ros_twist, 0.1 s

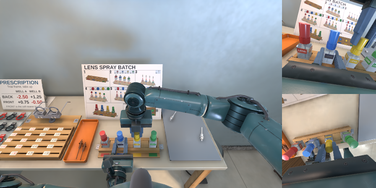R 402 18 907, -1 0 -100, 2 -100 0, 22. L 402 88 850, 100 2 -8, 2 -100 -1, 31. Base. Head 0 40. Camera 113 0 1363, 77 0 -64, 0 -100 0

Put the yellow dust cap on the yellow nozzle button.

right_twist: {linear: {x: 0.000, y: 0.004, z: 0.015}, angular: {x: -0.03, y: -0.01, z: -0.04}}
right_gripper: {position: 0.034}
left_twist: {linear: {x: 0.000, y: 0.000, z: 0.000}, angular: {x: 0.00, y: 0.00, z: 0.00}}
left_gripper: {position: 0.021}
cmd_vel: {linear: {x: 0.000, y: 0.000}, angular: {z: 0.00}}
head: {pan: 0.00, tilt: 0.00}
